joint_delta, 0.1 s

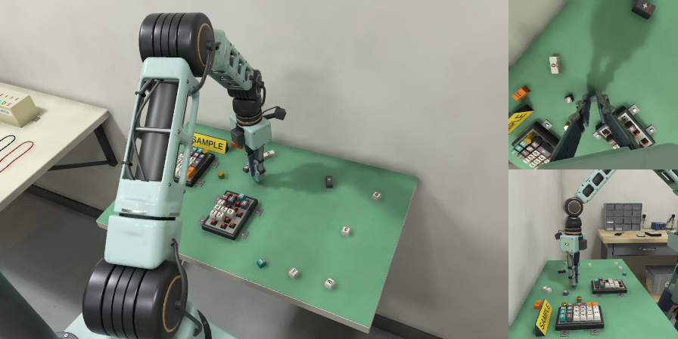R joints -21 49 -2 88 2 42 38, 557 192 41, 1 1 -100, -33 -94 -1, 16. Torso joints 429. Base. Camera -106 -338 847, 57 46 -69, 55 -83 -10

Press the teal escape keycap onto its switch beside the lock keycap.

R487441517564474496452498 B500500500
